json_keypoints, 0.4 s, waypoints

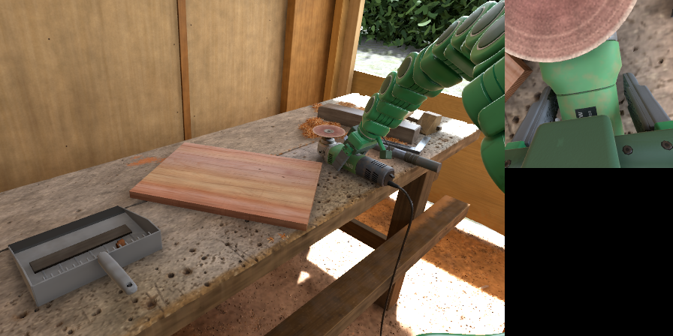R 829 141 22, 34 28 -90, 65 -76 0, 79. Camera -220 401 523, 89 3 -46, 5 -100 4
{"arm": {"points": [788.9, 107.1, 129.4, 797.4, 178.5, 21.4, 861.3, 103.3, 21.8]}}

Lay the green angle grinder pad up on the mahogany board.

{"arm": {"points": [789.6, 106.2, 133.4, 805.2, 168.8, 25.7, 853.5, 112.9, 25.5]}}
